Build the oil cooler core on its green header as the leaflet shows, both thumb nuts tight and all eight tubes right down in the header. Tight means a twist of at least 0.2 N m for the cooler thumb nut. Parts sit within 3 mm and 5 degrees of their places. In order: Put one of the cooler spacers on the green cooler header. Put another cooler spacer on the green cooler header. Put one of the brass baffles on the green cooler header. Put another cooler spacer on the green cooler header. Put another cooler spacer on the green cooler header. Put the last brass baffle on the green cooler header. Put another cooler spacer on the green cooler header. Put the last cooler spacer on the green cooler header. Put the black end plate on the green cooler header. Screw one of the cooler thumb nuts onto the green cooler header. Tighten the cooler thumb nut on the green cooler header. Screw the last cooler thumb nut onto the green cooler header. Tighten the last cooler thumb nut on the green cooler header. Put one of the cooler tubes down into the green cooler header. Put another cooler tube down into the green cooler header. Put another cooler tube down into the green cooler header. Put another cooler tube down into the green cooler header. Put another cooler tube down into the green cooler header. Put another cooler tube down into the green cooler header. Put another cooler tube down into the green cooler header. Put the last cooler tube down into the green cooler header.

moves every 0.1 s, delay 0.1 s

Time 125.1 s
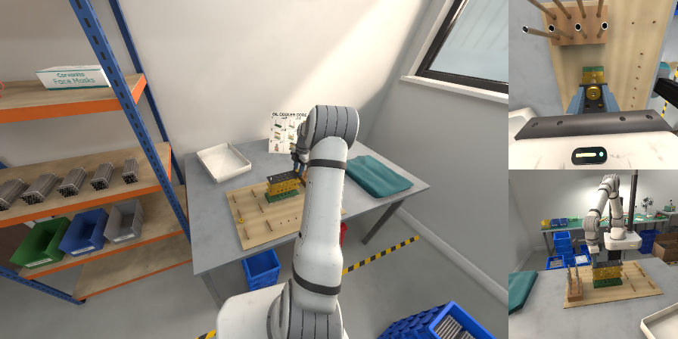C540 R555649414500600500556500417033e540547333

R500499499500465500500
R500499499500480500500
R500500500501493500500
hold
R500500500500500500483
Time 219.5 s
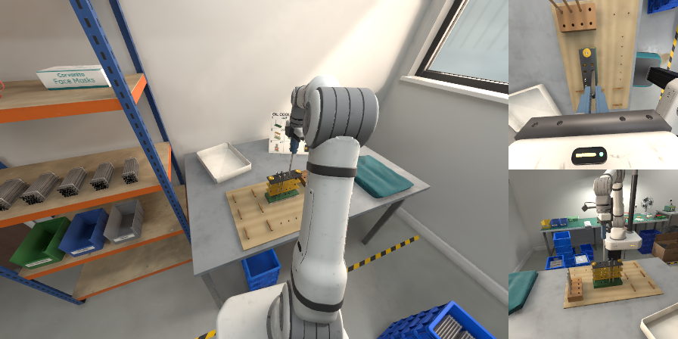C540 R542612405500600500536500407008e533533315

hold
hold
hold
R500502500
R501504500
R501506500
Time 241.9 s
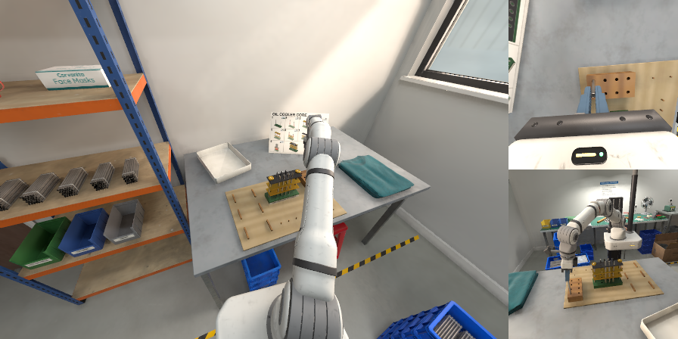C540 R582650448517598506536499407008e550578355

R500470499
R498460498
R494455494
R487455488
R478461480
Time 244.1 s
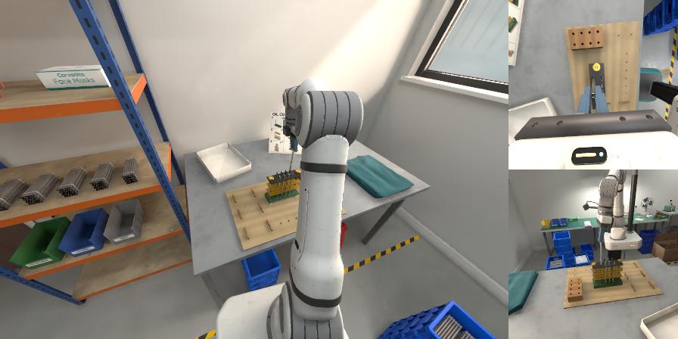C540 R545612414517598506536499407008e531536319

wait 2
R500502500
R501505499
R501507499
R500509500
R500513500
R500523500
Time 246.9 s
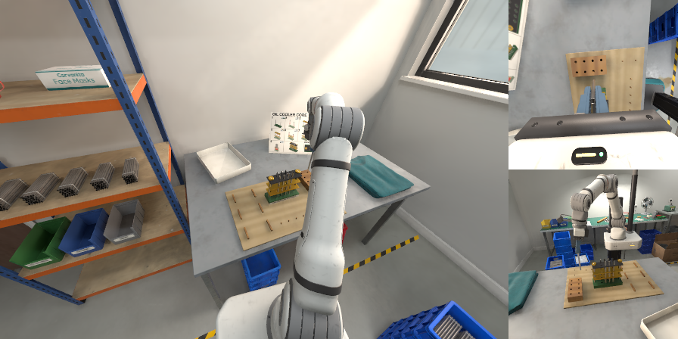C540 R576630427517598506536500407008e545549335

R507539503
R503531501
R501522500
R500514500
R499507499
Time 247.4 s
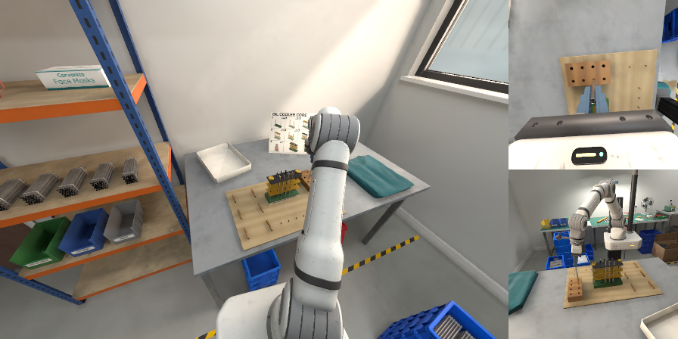C540 R578645427517598506536500407008e547554339

hold
R500499500
hold
R500500500
R500502499
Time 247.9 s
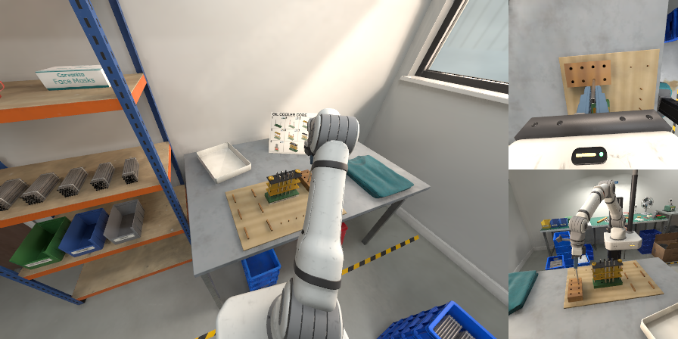C540 R578646427517598506536500407008e547554339

R500504500
R500505500
R500505500
R500504500
R500504500
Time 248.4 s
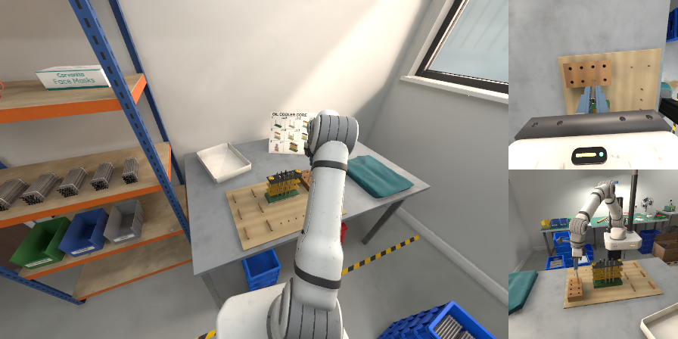C540 R578648427517598506536500407008e547555340

R500505500
R500505500
R500505500
R500505500
R500505500
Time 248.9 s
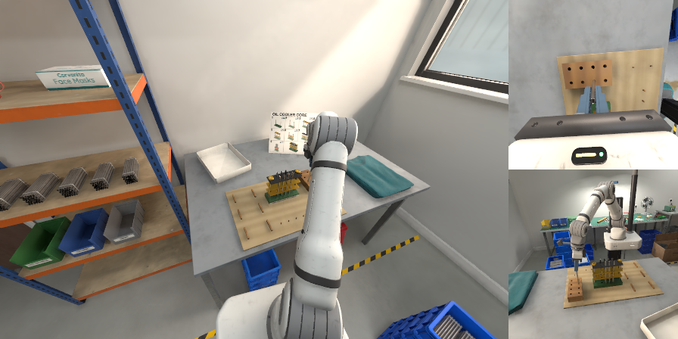C540 R578651427517598506536500407008e547556341

R500505499
R500505499
R500505500
R500505500
R500504500
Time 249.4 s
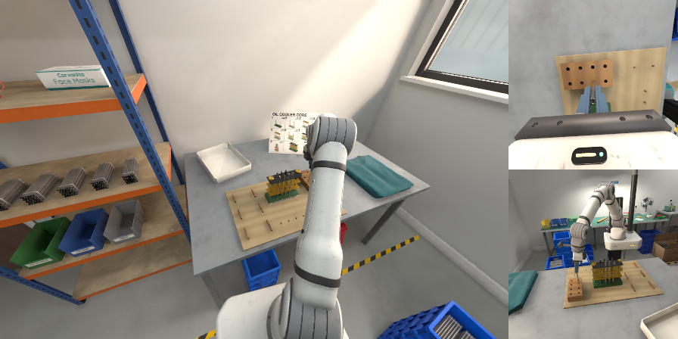C540 R578654427517598506536500407008e547557342

R500504500
R500505500
R500505500
R500505500
R500505500
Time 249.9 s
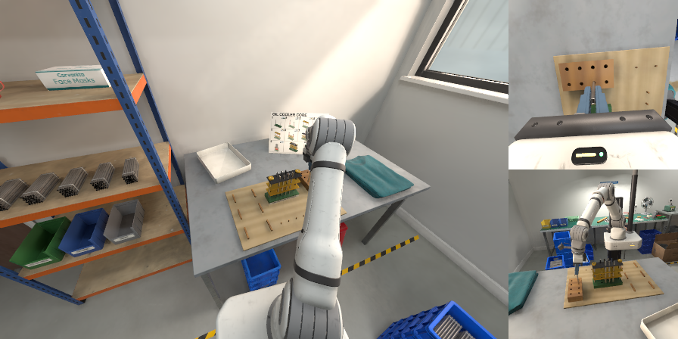C540 R578657427517598506536500407008e548558343

R500504500
R500502500
hold
hold
R500502500500500500511
hold
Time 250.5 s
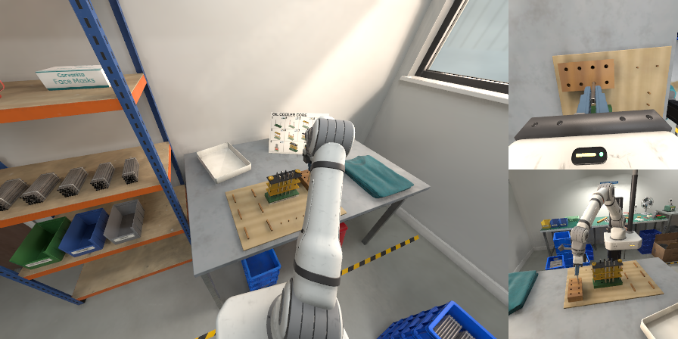C540 R578658428517598506536500407013e548558343

hold
hold
R500496499499500502500
R500490499497500507500
R499486500496501511500
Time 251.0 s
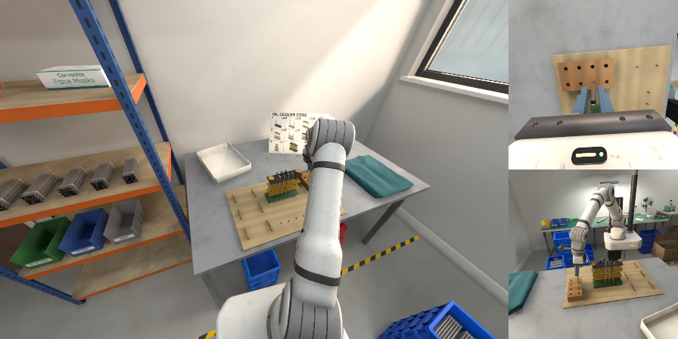C540 R578657427513599504536499407019e549559343

R499484500496501512500
R499488500497500509500
R499494500
hold
hold
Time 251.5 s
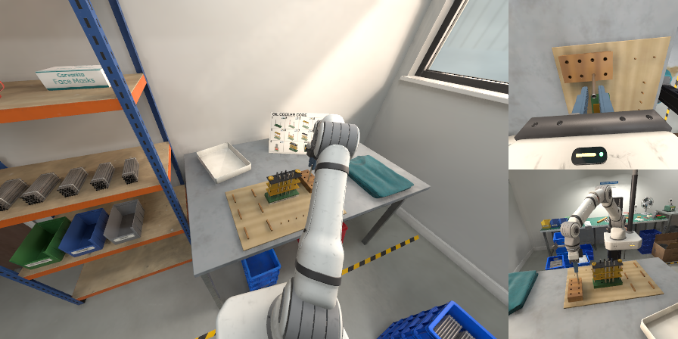C540 R577652427500600500536500407019e552561344

hold
R501500499
R501500499500501500481
hold
hold
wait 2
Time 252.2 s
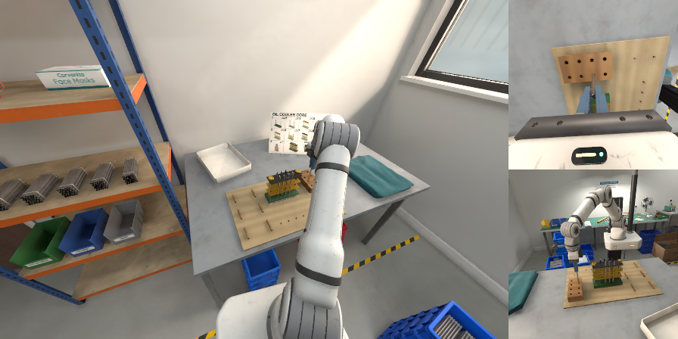C540 R578652427500600500535500406008e552561344

hold
R500499500
R500493500
R500485500
R500472500
R499460500
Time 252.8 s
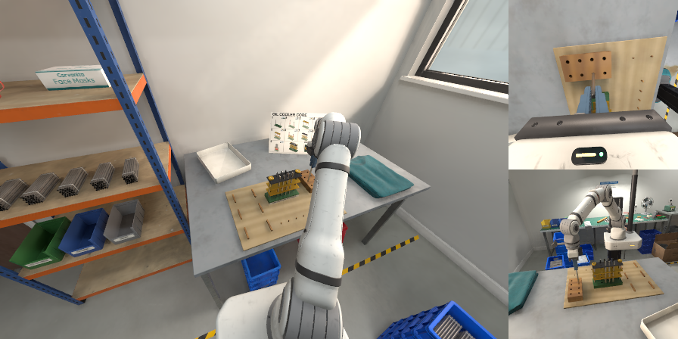C540 R578645427500600500535500406008e551559342

R497451498
R494448497
R489448495
R482451493
R472458489
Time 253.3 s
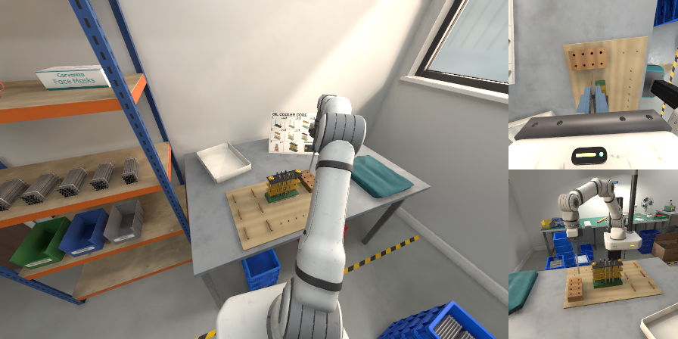C540 R573618425501600500535500406008e547551336

R464467486
R457478483
R454488482
R458498483
R466505486
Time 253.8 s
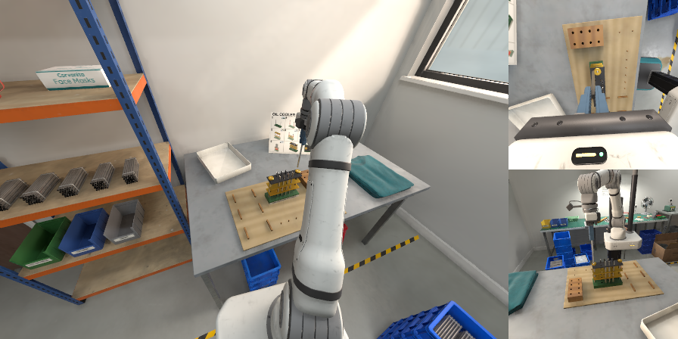C540 R551608417501600500535500406008e537540325

R479511492
R490512496
R497508499
hold
hold
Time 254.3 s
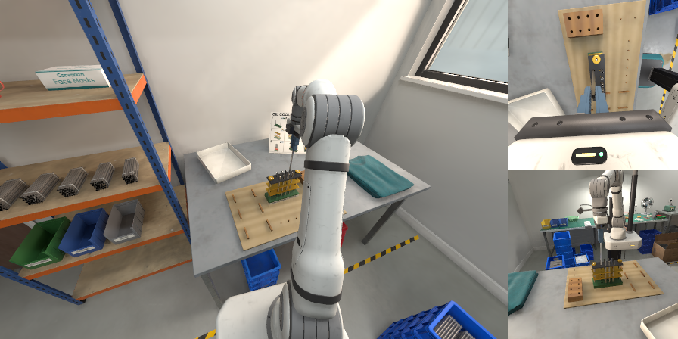C540 R544612414500600500535500406008e534538323

hold
R501501500
R501503500
R501505500
R500505500
R500504500
R500504500
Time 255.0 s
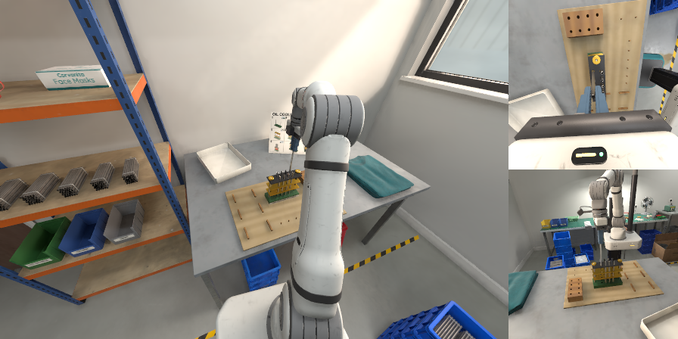C540 R545614414500600500535500406008e535538323

R500505499
R500505499
R500504500
hold
hold
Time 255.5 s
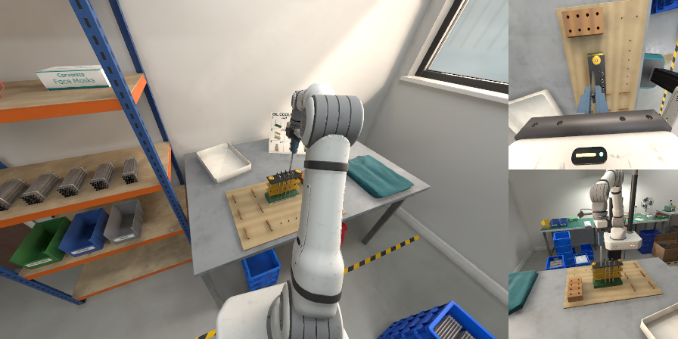C540 R545617414500600500535500406008e535539324

hold
R500505499
R500512500
R500519500
R500523500
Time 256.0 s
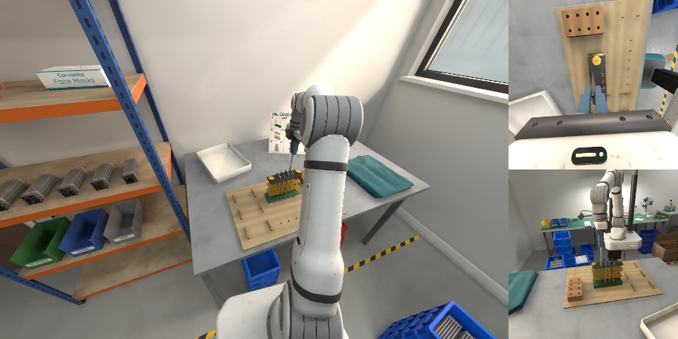C540 R545620414500600500535500406008e535539325

R500525500
R500525500
R500525500
R500526499
R500526499
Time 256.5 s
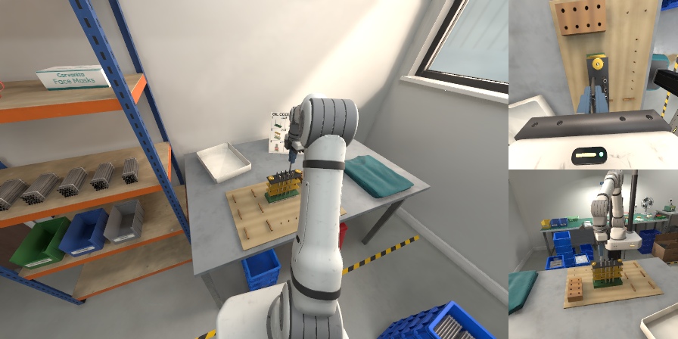C540 R545634414500600500535500406008e535542328

R500525500
R501522500
R500519500
R500514499
R500510500
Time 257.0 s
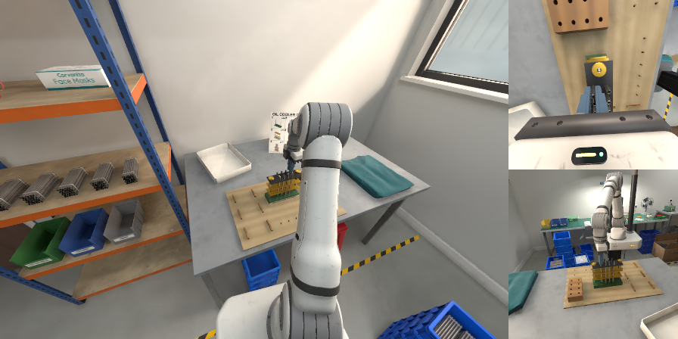C540 R545647414500600500535500406008e535545332

hold
R500501500
hold
hold
R500500500
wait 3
R500500500500500500512
hold
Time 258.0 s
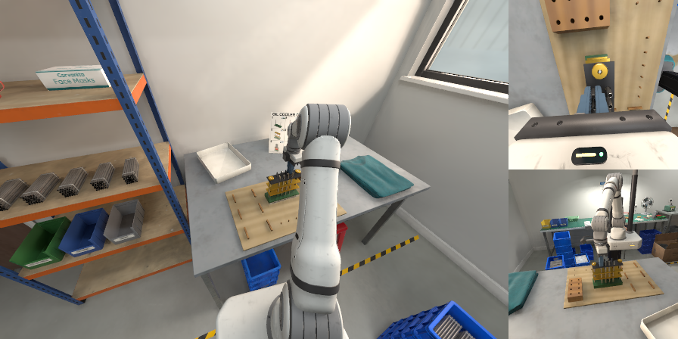C540 R545648414500600500535500406008e536545333

hold
hold
R500497500
R500491500
R500481500
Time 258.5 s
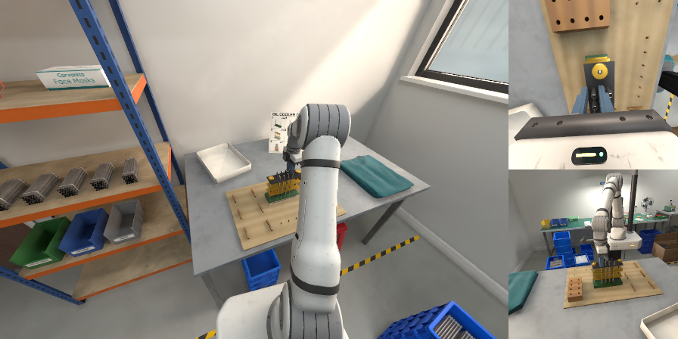C540 R545648414500600500535500406020e536545332

R500467499
R500457499
R500454499
R500459500500500500531
R500471501
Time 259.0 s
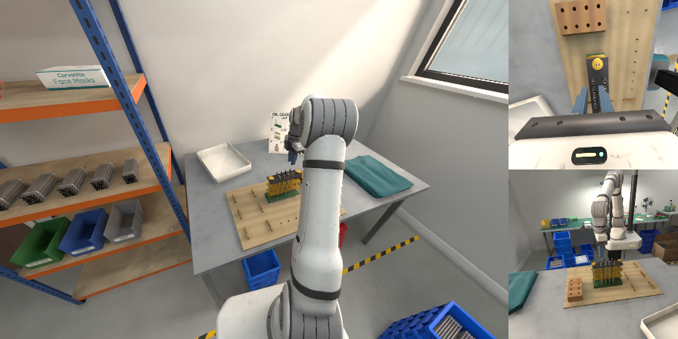C540 R545628414501600500535500406020e535540325

R500482500
hold
R500498500
hold
hold
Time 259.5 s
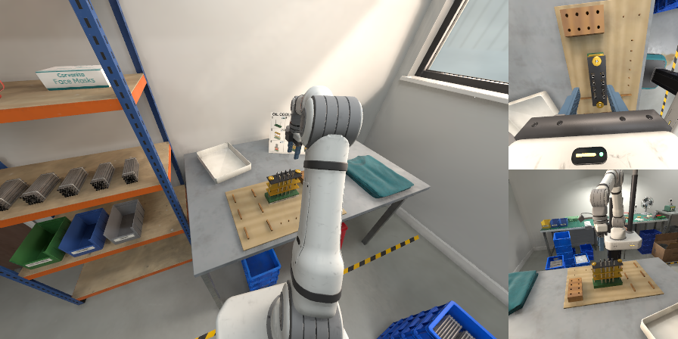C540 R545621414501600500535500406051e535539324

hold
hold
hold
hold
hold
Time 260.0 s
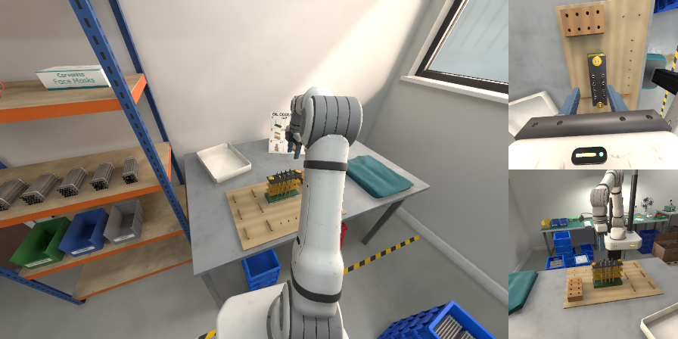C540 R545621414500600500535500406051e535539324

hold
hold
hold
hold
hold
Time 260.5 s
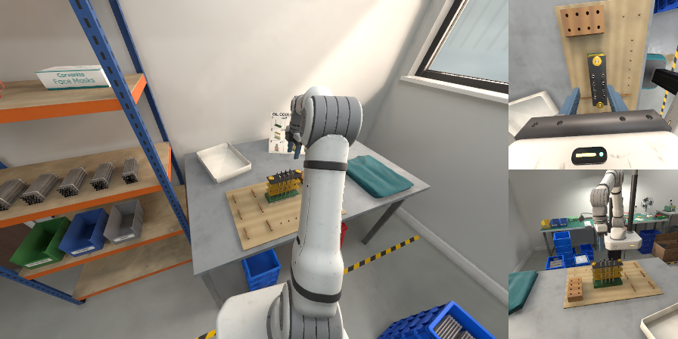C540 R545621414500600500535500406051e535539324

done
